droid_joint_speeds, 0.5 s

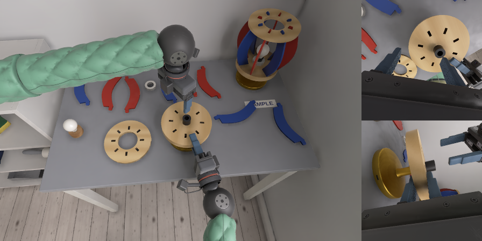R joints 1 7 -30 91 100 -22 -4, 685 117 88, 62 79 0, 0 0 100, 22. L joints 40 39 -53 101 53 -96 -148, 738 214 172, 0 0 -100, -27 -96 0, 84. Torso joints 887. Base. Camera 425 -6 697, 42 28 -86, 55 -84 0

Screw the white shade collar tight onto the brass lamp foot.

[0.00, 0.00, 0.00, 0.00, 0.00, 0.00, 0.00, 1.00, 0.05, 0.07, 0.09, -0.02, 0.08, -0.05, -0.07, 0.42, 0.000, 0.000, 0.000, 0.000]
